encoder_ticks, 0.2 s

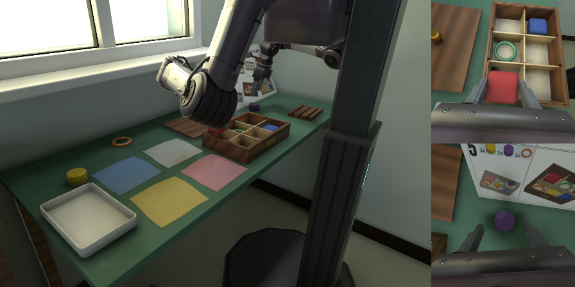R joints -9 27 24 99 -84 -54 59, 404 -393 102, 25 5 -97, 17 -99 0, 75. L joints 2 31 -29 108 -74 -30 18, 315 37 100, -4 -57 -82, -100 7 0, 57. Torso joints 810. Base. Camera -225 786 482, 53 -72 -45, -81 -59 0
1946,2357,2318,3170,1095,1430,2714,75,2066,2403,1720,3275,1210,1704,2249,57,810,0,0,2048

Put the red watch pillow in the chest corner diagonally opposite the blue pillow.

1946,2356,2318,3170,1096,1430,2713,75,2076,2410,1659,3276,1267,1700,2249,53,810,0,0,2048
